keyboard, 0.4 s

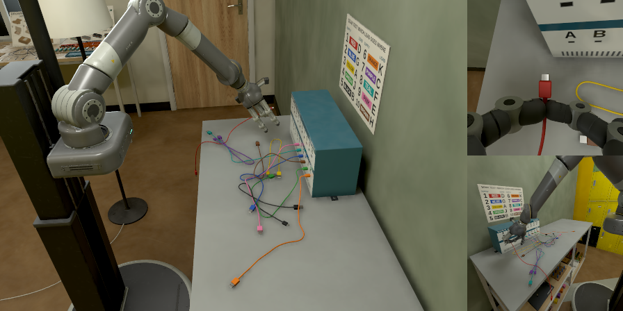R 106 753 1478, 55 78 29, 11 28 -96, 0, tips 0 -11 159, 30 94 177, 0 8 161, -30 94 177. Base. Camera 893, -3 55 83, 100 5 0

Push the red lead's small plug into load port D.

> a1 r28 s13 i5 e4 l5 thumb 0 3 -2 index 0 1 -1 middle 0 -6 -4 ring 0 1 -1
